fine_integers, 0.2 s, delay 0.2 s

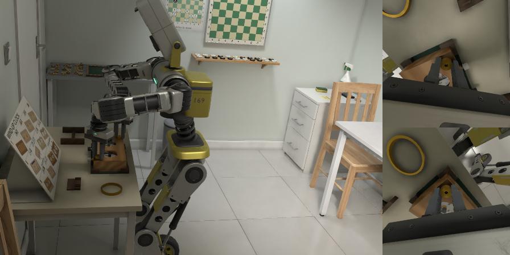R 245 -107 74, 0 0 -100, -88 47 0, 22. L 345 100 73, 0 0 -100, 79 -61 0, 24. Base. Camera 379 1680 854, -24 -90 -37, -97 21 11
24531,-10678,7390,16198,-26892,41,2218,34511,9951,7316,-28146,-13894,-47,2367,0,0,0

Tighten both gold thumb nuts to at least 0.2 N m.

24539,-10675,7309,3633,-31174,22,18,34452,9871,7213,-31389,-913,-69,0,6,-2,0
